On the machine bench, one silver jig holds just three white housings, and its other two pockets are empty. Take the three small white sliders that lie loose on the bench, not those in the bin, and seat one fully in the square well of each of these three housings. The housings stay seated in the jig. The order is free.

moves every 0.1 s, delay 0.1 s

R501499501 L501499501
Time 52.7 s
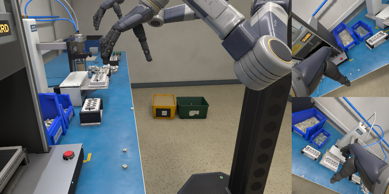C522 R464512490500600500401500489096t515488623i521606624m504606625r487607622l472604602e517502555 L490528396500600500599500511096t515512623i521394624m504394625r487393622l472396602e566525364

Lm500502500
Li498500500m500519499r500511501l500502501
Li496500500m500544485r500542494l502524507
Li495500500m501554462r502563467l506554496
Lm502539457r503549448l507560468
Li498500500m502516471r502521458l504536455
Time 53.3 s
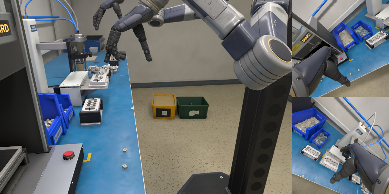C522 R464512490500600500401500489096t515488623i521606624m504606625r487607622l472604602e517501555 L490528396500600500599500511073t515512623i516396624m505453590r489458589l477452596e566525364

Ll501509466
Lm500501494l500499487
Lt500499500i500501500m500500495r500499495l501499494
L501504499500502500500t500491501i500509501r500499496
L501511496501504500500t500486501i500512501
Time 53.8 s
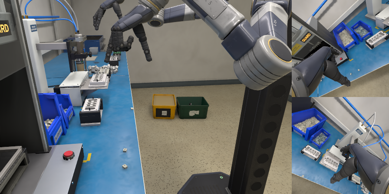C522 R464512490500600500401500489096t515488623i521606624m504606625r487607622l472604602e517501555 L490529396500600500599500510066t515509624i515399625m506457574r490460567l479461560e567525364

L500520493502508500500t500486499i500515495
L499529490503512501500t500488493i500514489
L498538486503515501500t500487485i500513484
L498546483504518500500t501490485i501511488
L497550482505520499500t501489489i501510494e518519507
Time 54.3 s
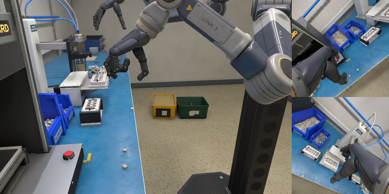C522 R464512490500600500401500489096t515488623i521606624m504606625r487607622l472604602e517501555 L488550388502600507598500482029t516485609i516425608m506456574r490460566l479461560e577537367

L497551482504520499500t501489496i501509499e511513506
L497551482504520499500t501490499i501505500e504509506
L497551482504520499500t501492500i501505500
L497550482504520499500t499503499i500502499
L497550483503521498500t500497498i501509497m500500497r500500498l500500498
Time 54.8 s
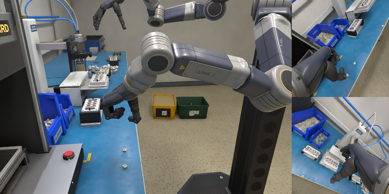C522 R464512489500600500401500489096t515488623i521606624m504606625r487607622l472604602e517501555 L486578378509599514585500447015t517475606i517433607m506457574r490460566l479461559e578542370

L497546484503519498500t500500499i500502500m500500501r500499500l500501500
L497537487502515499500t501498500m500500501r500500501l500500501
L499527491501511499500i500500501r500500501l500500501
L500518494500508499500t500494498i501506497m500500497r500500497l500499498
L500511496500504500500t500499500i500499500m500499500r500500499l501500500
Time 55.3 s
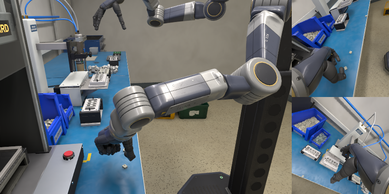C522 R464512489500600500401500489096t515488623i521606624m504606625r487607622l472604602e517501555 L485594373515598515571500429009t517472606i518438607m506457573r490460565l479461559e565537372

L501505498500502500500t500500501m500500501r500500501l500500501
L501502499l500500501
hold
hold
hold
hold
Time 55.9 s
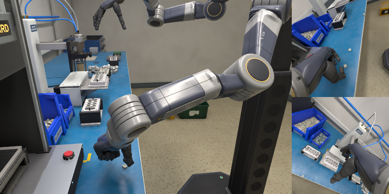C522 R464512490500600500401500489096t515488623i521606624m504606625r487607622l472604602e517501555 L485596372515598515570500428011t517471606i518435607m506457574r490460566l479461560e563536373

hold
hold
L502498502
L503498502
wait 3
L501504502500501500500
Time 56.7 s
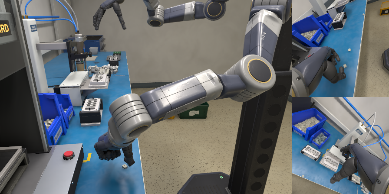C522 R464512489500600500401500489096t515488623i521606624m504606625r487607622l472604602e517501555 L485595372515598514570500428011t517471606i518435607m506457574r490460566l479461560e564536373

L501508502
L502511502500501500500
L503512503
L503511503
L503509502
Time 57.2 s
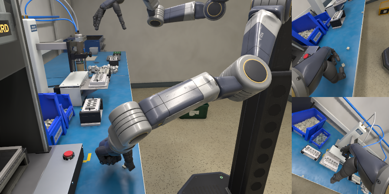C522 R464512489500600500401500489096t515488623i521606624m504606625r487607622l472604602e517501555 L486601373516598514569500427011t517471606i518435607m506457574r490460566l479461560e562537375

L502505502
L501502502
L501500501
hold
hold
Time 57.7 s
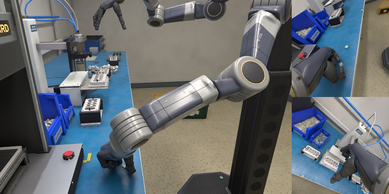C522 R464512489500600500401500489096t515488623i521606624m504606625r487607622l472604602e517501555 L486604373516598514569500427011t517471606i518435607m506457574r490460566l479461560e562538375

Lt500495500i500505500
hold
Li500505500
Lt500498500i500505500
Li501505500
Lt500498500i501505500
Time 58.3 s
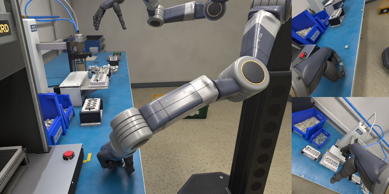C522 R464512489500600500401500489096t515488623i521606624m504606625r487607622l472604602e517501555 L486603373515598514569500427002t517467607i519442608m506457574r490460566l479461560e562538375

Lt500501499i500501499
Lt500498498i500502498m500500498r500500498l500500499
Lt501496497i501503497m500500497r500500497l501500497
Lm500500497r500500497
Lt501496498i501505498m500500497r500500497l501499497
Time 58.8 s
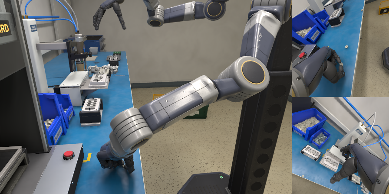C522 R464512489500600500401500489096t515488623i521606624m504606625r487607622l472604602e517501555 L486603373515598514569500427001t518466606i519442607m506457571r490460563l479461557e562538375

Lt500496498m500500497r500500497
L501496501m500500497r500500497l500500498
L502491501m500500497r500500497l500500498
L501484501e503496494
L500476503m500500497r500499497l500499498e505494492
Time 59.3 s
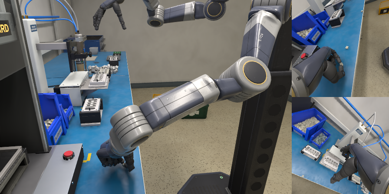C522 R464512489500600500401500489096t515488623i521606624m504606625r487607622l472604602e517502555 L486599373515598514569500427001t518466606i519443608m507456567r490460559l479460554e563537374

L496469510501497500500
L489467522502492500500
L482472533502488500500m500499498r500499499l500499498
R501500501 L478481540503485500500
L476488543503484500500
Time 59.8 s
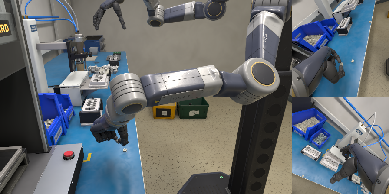C522 R464512489500600500401500489096t515488623i521606624m504606625r487607622l472604602e517502554 L477585389512597521581502442002t518466606i519443608m507456563r490458557l478458551e566539374

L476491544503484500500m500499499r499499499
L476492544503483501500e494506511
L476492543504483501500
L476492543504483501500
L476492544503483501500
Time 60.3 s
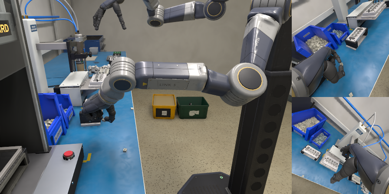C522 R464512489500600500401500489096t515488623i521606624m504606625r487607622l472604602e517501554 L464581410505596528594505467002t518466606i519443608m506455562r490458556l478458551e562543380

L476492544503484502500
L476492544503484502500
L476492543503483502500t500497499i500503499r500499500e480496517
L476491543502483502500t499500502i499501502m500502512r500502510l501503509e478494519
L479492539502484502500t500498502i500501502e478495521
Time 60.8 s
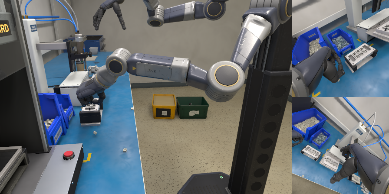C522 R464512490500600500401500489096t515488623i521606624m504606625r487607622l472604602e517501555 L448577436491594532600509500000t518462605i519448607m507457569r490459562l479461556e553542389

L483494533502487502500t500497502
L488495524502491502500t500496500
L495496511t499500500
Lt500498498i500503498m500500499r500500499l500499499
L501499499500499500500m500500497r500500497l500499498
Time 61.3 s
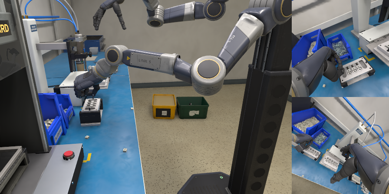C522 R464512490500600500401500489096t515488623i521606624m504606625r487607622l472604602e517502554 L443575444486593533599511511000t517460606i519448608m507457574r490460566l479461559e547541396

Li501503498m500500497l501500497
Li500502499m500500497r500500497l501500498
Ll500500498
L506499501500498500500t501500500i500500499
L513499502499494499500t500505501i499493500m500500502r500500502l500500501
L522500503498489498500t500510502i498488501r500499503l501501503
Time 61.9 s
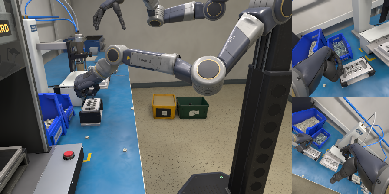C522 R464512490500600500401500489096t515488623i521606624m504606625r487607622l472604602e517502554 L444575444485593532598511514000t518461606i519448607m507457570r490460562l478461556e548543396

L529501503497485498500t500510501i499488501r500499503
L530503499497481497500t500507500i499493500m500500502r500500502l500500502
L528505494497477496500t500503499
L520509487497475496500
L511514479497475496500e497501508
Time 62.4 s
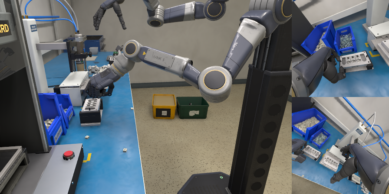C522 R464512490500600500401500489096t515488623i521606624m504606625r487607622l472604602e517502554 L458577443481596522588507547010t517471606i518435608m507457573r490460566l478461559e555550400

L501518471497475495500
L492520465498475494500
L488521462498475494500
L487522462498475495500
L489519466499478496500
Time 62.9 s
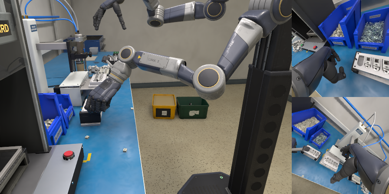C522 R464512490500600500401500489096t515488623i521606624m504606625r487607622l472604602e517502554 L455588425483598509557502582010t517472606i517435608m507457574r490460566l478461559e548546405

L491515472500482497500
L494510480500487497500
L496507487500492498500
L498504492500495499500
L500501495500497500500
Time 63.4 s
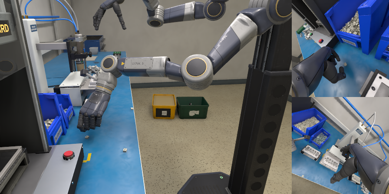C522 R464512490500600500401500489096t515488623i521606624m504606625r487607622l472604602e517502555 L451595412487599505533500594010t517472606i517435608m507457574r490460566l478461559e542541409

L501500498
L501500499
hold
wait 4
L502499499
hold
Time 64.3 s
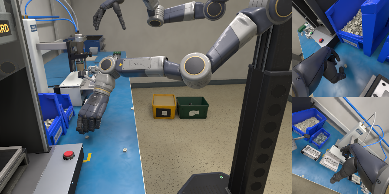C522 R464512490500600500401500489096t515488623i521606624m504606625r487607622l472604602e517502554 L451596412487599505532500595010t517472606i517435608m507457574r490460566l478461559e542541409

hold
L500504500
L499508500
L498511501
L498512501
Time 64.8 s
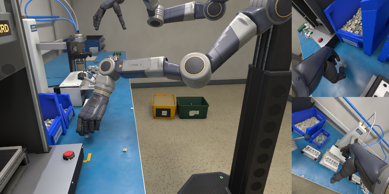C522 R464512490500600500401500489096t515488623i521606624m504606625r487607622l472604602e517502554 L450598412487599505532500595010t517472606i517435608m507457574r490460566l478461559e541541411

L499510501
L500508501
L501505500
L501502499
L501500500
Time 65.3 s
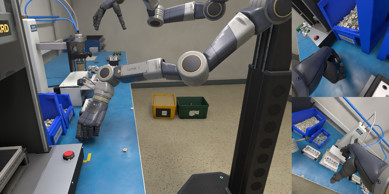C522 R464512490500600500401500489096t515488623i521606624m504606625r487607622l472604602e517502554 L449603412487599505532500595010t517472606i517435608m507457574r490460566l478461559e540540413

hold
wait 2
Lt500495500i501505500
hold
Li500505500
Lt500498500i500505500
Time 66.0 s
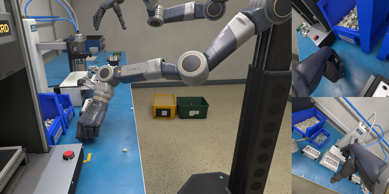C522 R464512490500600500401500489096t515488623i521606624m504606625r487607622l472604602e517502554 L449603412487599505532500595004t518467606i518440608m507457574r490460566l478461559e540540413

Li500505500
Lt500498500i501505500
Lt500501499i500501499
Lt501498498i501502498m500500499r500500499l501500499
Lt501496497i501503497m500500497r500500497l501500497
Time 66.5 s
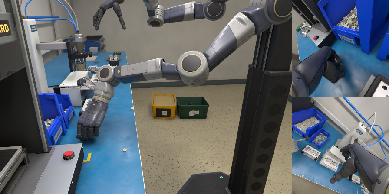C522 R464512490500600500401500489096t515488623i521606624m504606625r487607622l472604602e517502554 L449603412487599505532500595002t518467606i519443608m507457573r490460565l479461559e540540413

hold
Lt500496498i501505498m500500497r500500497l501500497
Lm500500497r500500497
L502496500m500500497l501499498
L502492500m500500497r500500497l500500498
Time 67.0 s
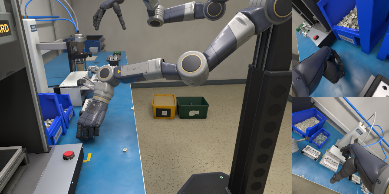C522 R464512490500600500401500489096t515488623i521606624m504606625r487607622l472604602e517502554 L449603412487599505532500595001t518466606i519443608m507457568r490460561l479461555e540540413

L501485500
L501477501500501500500m500500497r500499497l500500498
L500470508500506501500e499497491
L498466519499513502500e501498490
L496469528499520503500m500499498r500499499l500499499e502500492
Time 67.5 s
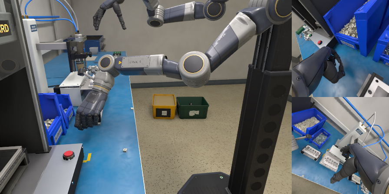C522 R464512490500600500401500489096t515488623i521606624m504606625r487607622l472604602e517502554 L448590416486599505541501591001t518466606i519443608m507457565r490459557l479461552e541540408

L496477534500524504500
L495485535500525504500
L495489535500525504500i500505497m500499499r499499499l500499499
L494490535501525505500
L494490535502525505500
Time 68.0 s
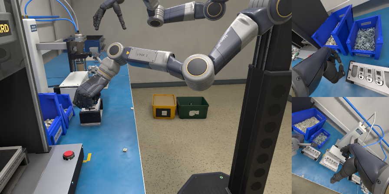C522 R464512490500600500401500489096t515488623i521606624m504606625r487607622l472604602e517502554 L445581436482598513578506563002t518466606i519443608m507455562r490458556l478459551e543542406

L495489535502526504500e498496497
L495489535502526504500e496494497
L494490532502523504500
L496492526502519503500
L497494519502514502500
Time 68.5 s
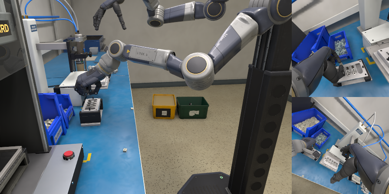C522 R464512490500600500401500489096t515488623i521606624m504606625r487607622l472604602e517502554 L441576454484596523597510524002t518466606i518443608m507455562r490458556l478459551e542540406

L499496512502509501500
L500497507501505501500
hold
L501499500500501500500
hold
